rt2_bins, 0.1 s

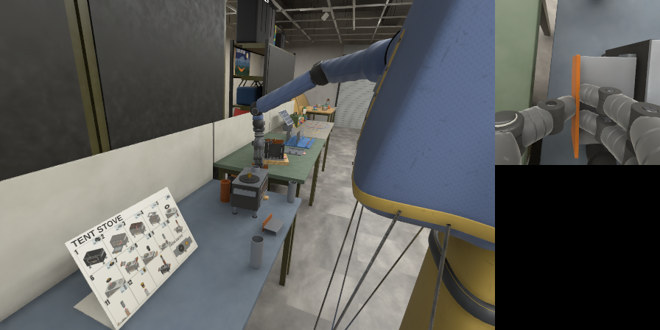R 724 -715 198, -16 12 -98, -12 98 14, 0, tips 0 -11 176, 15 8 178, -15 9 178. Base. Camera 182 664 721, 39 -85 -34, -90 -43 5

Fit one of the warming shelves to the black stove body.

0 128 128 128 128 128 128 254 128 128 128 128 128 128 128 128 128 128 128 128
